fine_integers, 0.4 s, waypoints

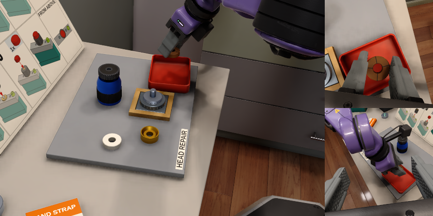R 380 -63 310, 43 75 -50, 87 -49 2, 94. L 492 16 100, 42 -22 -88, -48 -88 0, 34. Base. Camera 415 803 570, 8 -77 -64, -99 -16 6
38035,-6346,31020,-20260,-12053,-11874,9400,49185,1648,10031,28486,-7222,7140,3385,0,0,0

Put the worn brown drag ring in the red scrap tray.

38096,-6215,31012,-20258,-12055,-11869,9400,49216,1451,7631,28446,-7227,7166,43,-20,0,1
